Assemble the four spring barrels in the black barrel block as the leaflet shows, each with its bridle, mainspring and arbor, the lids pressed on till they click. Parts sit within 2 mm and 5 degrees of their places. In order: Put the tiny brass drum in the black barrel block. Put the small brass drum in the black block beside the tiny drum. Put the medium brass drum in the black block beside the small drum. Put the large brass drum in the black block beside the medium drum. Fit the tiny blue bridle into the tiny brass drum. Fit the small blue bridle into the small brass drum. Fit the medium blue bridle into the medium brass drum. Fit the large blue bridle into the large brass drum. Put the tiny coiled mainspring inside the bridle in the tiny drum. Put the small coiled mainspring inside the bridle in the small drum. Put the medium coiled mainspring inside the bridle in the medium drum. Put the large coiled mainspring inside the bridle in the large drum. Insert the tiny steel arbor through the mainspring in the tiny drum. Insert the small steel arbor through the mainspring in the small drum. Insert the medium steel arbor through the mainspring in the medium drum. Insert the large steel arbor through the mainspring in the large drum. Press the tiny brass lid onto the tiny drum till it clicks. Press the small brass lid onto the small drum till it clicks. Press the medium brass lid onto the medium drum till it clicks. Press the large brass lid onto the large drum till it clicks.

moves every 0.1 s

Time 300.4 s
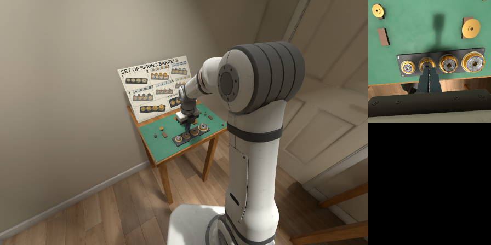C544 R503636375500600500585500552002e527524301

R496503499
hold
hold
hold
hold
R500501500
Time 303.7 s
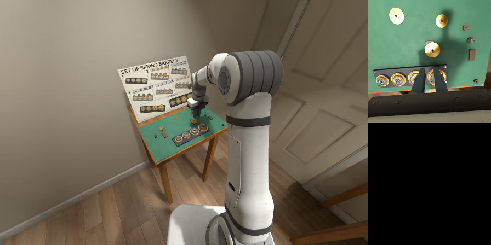C544 R519632400500600499585501552017e531532316

R528503541
R528506541
R526508537
R522510531
R515511522
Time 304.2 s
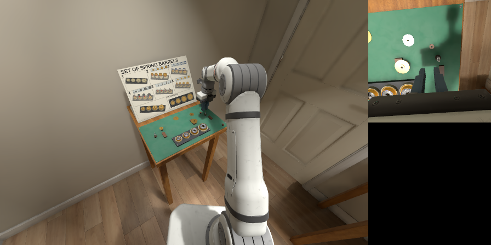C544 R533635419500600499585501552017e536544331

R510511514
R505509507
R502506503
R500503501
hold
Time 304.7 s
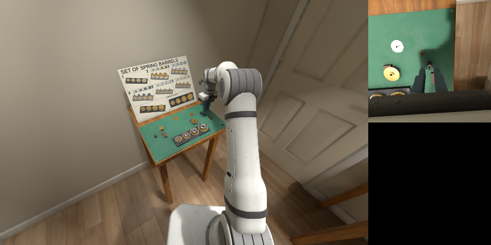C544 R536640423500600500585500552017e537548336

hold
hold
R499504501
R498509502
R498511502
R499508501
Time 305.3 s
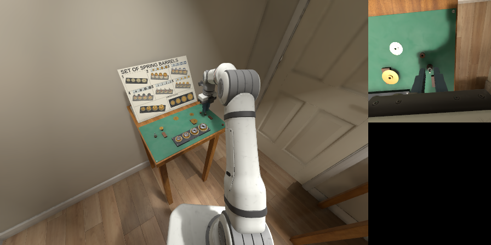C544 R535643424500600500585500552017e537549337

R500505500
R500503500
hold
hold
R500500499500500500483
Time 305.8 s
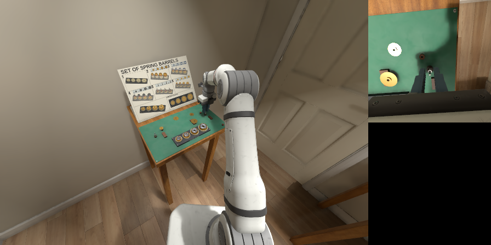C544 R535644424500600500585500552017e537549337

hold
hold
R500499500
hold
hold
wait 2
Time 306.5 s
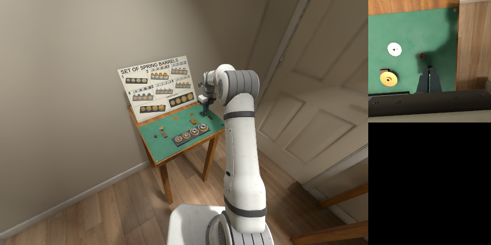C544 R535644424500600500585500552002e537549337

R500493499
R499486497
R494483488
R489485477
R483487466
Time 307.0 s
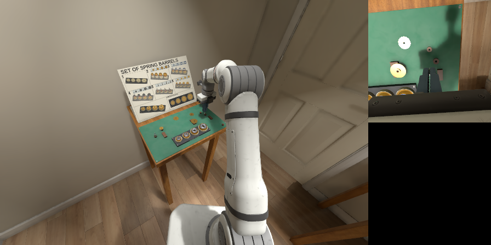C544 R532638418500600500585500552002e536544332

R480490459
R478494456
R478496456
R478497456
R479498457
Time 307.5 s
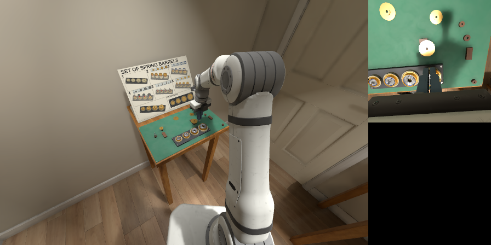C544 R521635396500600500585500552002e532531315

R481500461
R485501468
R489502478
R493502486
R496502492
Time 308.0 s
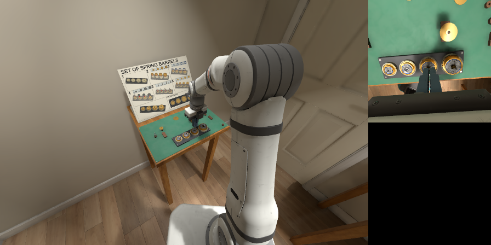C544 R514636383500600500585500552002e530526305

hold
hold
R500500500
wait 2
R500501500
R500502500
R500503500
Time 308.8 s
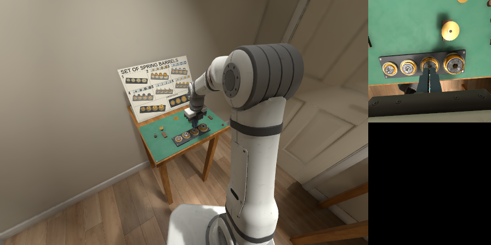C544 R514636382500600500585500552002e530526305

R500504500
R500506500
R500506500
R500506500
R500505499
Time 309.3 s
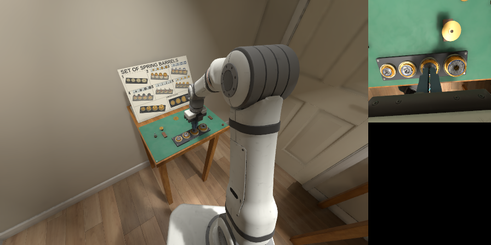C544 R514639382500600500585500552002e530527307

R500506500
R500505500
R500504500
hold
hold
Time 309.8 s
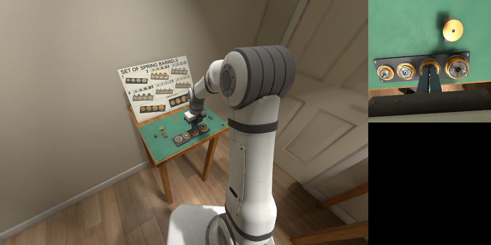C544 R514641382500600500585500552002e529527308

hold
R500499500500500500512
hold
hold
hold
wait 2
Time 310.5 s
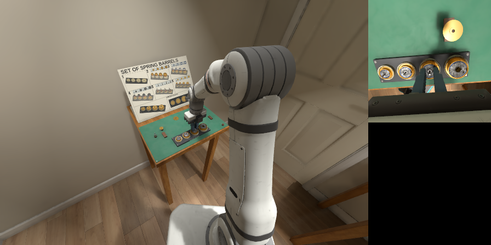C544 R514641382500600500585500552014e529527308

R499493500
R497486500
R488481498500500500503
R477482496500500500503
R465484495500500500503
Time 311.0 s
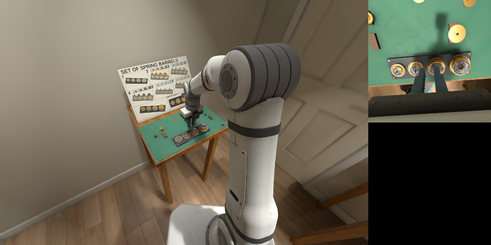C544 R508634381500600500585500552017e528526304

R457487495
R452491495
R451495494
R451498494
R451501494
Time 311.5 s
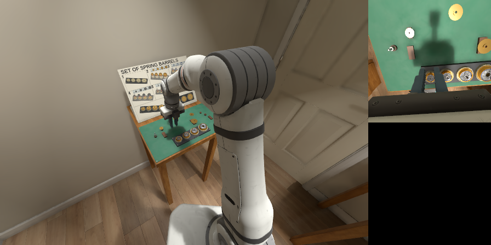C544 R483631379500600500585500552017e520527304

R451504494
R453506494
R458509495
R464511496
R474513497
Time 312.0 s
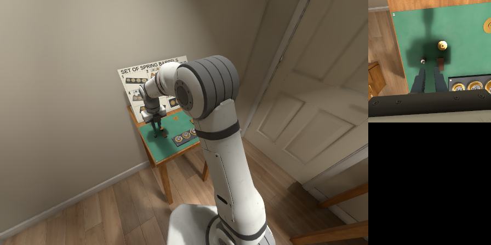C544 R461635376501600500585500552017e509532307

R484512498
R493510499
R497506500
hold
hold
hold
